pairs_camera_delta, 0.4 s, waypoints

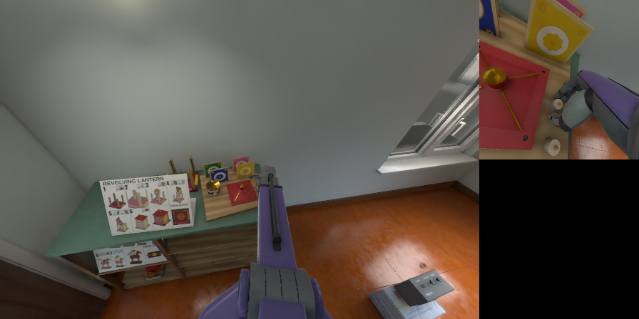R 122 178 1044, -8 85 52, 5 -52 86, 31, tips 15 24 122, 21 70 123, 4 71 123, -12 71 120, -27 73 108. Base. Camera 860, 0 -76 -65

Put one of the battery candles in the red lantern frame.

position x=+0 y=+0 z=+0 rotation rx=+0.1 ry=-0.4 rz=-0.8 grip=-9 thumb thumb_x=+0 thumb_y=+5 thumb_z=+0 index index_x=+0 index_y=-4 index_z=+0 middle middle_x=+0 middle_y=-4 middle_z=+0 ring ring_x=+0 ring_y=-7 ring_z=+0 little little_x=+0 little_y=-6 little_z=+0 | base forward=+0 left=+0 turn_left=+0.0
